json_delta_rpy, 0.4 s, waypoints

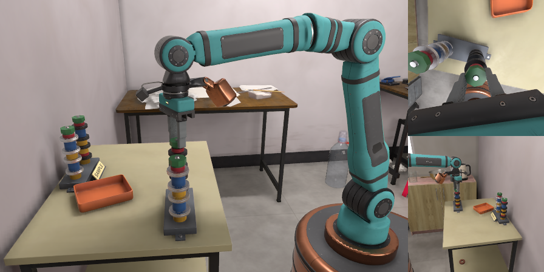R 744 236 189, 0 0 -100, 53 -85 0, 38. Camera 669 1002 489, 0 -94 -35, -100 0 -1

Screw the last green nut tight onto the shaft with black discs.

{"arm": {"position": {"x": 0.1, "y": -0.1, "z": -0.4}, "rotation": {"roll": -0.1, "pitch": 0.0, "yaw": -1.3}, "grip": 0.25}}
